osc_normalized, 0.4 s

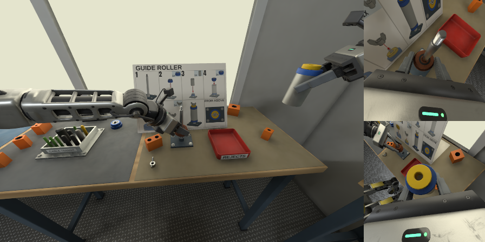R 485 -345 1046, 35 62 -71, 87 -50 0, 50. L 502 2 869, 41 -57 -71, -82 -58 0, 51. Base. Head 0 34. Camera 129 0 1159, 83 0 -56, 0 -100 0

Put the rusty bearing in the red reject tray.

[0.000, 0.000, 0.000, 0.000, 0.000, 0.000, 0.28, 0.001, -0.009, 0.568, 0.000, 0.000, 0.000, 0.26, 0.000, 0.000, 0.000, 0.000, 0.000]
